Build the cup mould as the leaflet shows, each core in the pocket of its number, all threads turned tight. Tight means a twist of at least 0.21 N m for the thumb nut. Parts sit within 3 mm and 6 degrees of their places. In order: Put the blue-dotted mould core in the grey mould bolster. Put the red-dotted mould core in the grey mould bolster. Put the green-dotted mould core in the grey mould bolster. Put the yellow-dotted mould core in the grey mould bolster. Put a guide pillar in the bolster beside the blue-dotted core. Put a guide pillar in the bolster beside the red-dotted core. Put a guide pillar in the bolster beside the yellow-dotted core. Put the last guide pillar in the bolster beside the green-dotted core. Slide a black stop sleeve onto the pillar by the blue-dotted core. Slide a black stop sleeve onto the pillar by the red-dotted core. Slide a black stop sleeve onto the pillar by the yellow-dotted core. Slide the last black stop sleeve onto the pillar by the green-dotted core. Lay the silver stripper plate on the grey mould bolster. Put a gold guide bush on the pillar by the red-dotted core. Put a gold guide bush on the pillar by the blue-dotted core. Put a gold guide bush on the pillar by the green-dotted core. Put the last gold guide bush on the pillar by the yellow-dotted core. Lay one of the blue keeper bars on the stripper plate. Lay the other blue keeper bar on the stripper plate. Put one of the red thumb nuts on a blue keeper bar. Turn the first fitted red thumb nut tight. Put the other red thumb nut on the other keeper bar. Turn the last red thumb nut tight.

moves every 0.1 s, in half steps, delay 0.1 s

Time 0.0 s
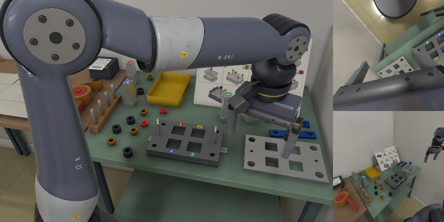C537 R541603359500600501420500560110e465523329

hold
B503501505
B512503517
B524506534
B534510548
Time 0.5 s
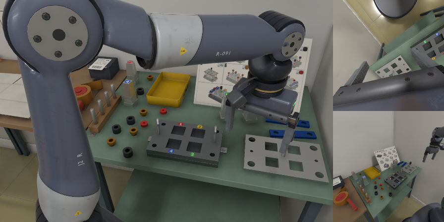C537 R540602369500600501417499555110e466523335

B542512559
R500500503 B545514565
B546514568
B544513564
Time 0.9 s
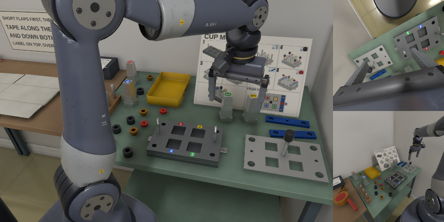C537 R533603406500600501408500539110e467523358

B538511555
B529509542
B518505527
hold
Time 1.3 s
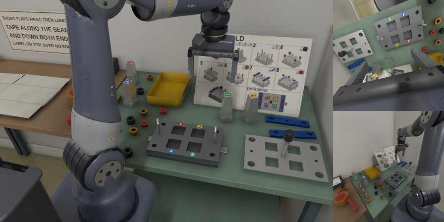C537 R524603432500600500403500526110e465523375

hold
hold
hold
hold
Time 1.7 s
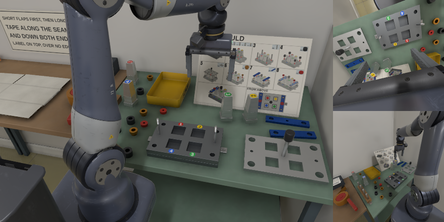C537 R524603431500600500403500526110e465523375

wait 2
E497500
E478501
E449502
E422502
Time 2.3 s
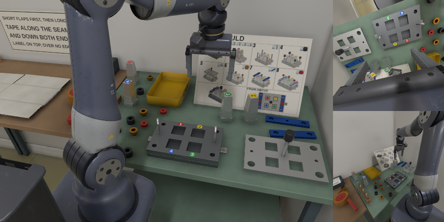C537 R524603431500600501403500526110e465523375

E411503
E422502
hold
hold
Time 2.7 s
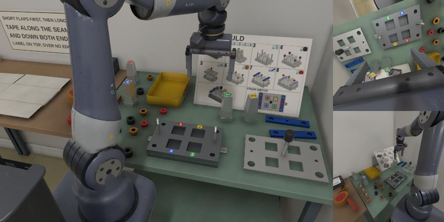C537 R524603431500600501403500526110e465523375

hold
hold
hold
hold
hold
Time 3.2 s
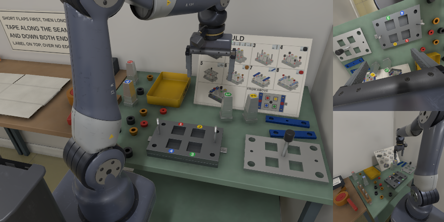C537 R524603431500600501403500526110e465523375

R492486506500500500460
R478478518500502500460
R455496537500504500460
R434520556500504500460
R422534567500504500463
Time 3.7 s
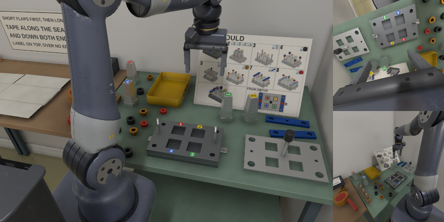C537 R517601437500600500404500528084e463523376

R421536568500506500500
R421536568
R421534568501504501500
R421534568501506501500
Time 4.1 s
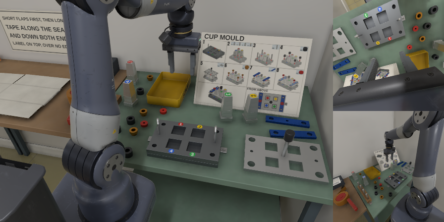C537 R500609452500600500405500531051e461524383

R422534567503506500500
R422534567500506500500
R421534568500506500500
R422534567501504501500
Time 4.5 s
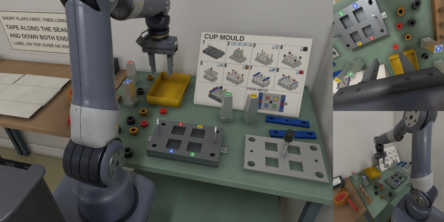C537 R482617466500600499406501535051e459527393

R423536565501504501500
R425534567501506501500
R421534568501506501500
R422534567501506501500
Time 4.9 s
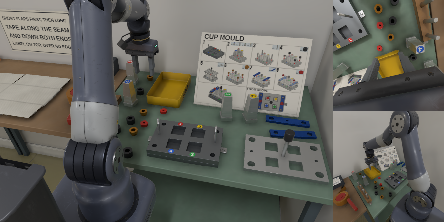C537 R465624481500600500408500539051e455533406

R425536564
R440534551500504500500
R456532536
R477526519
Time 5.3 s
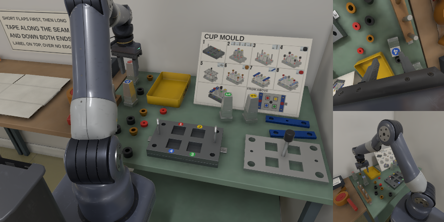C537 R450632494500600499409501542051e450541418

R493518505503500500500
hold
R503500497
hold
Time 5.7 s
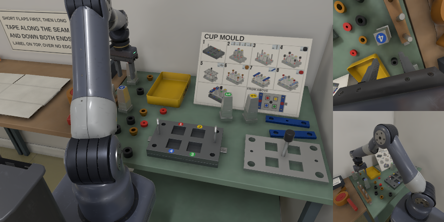C537 R448636495500600500409500542051e450541419

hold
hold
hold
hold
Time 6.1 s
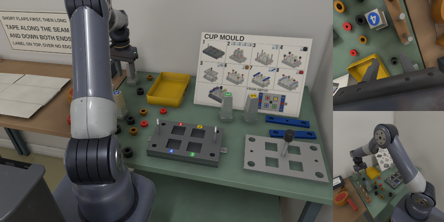C537 R448636496500600500409500542051e450541419

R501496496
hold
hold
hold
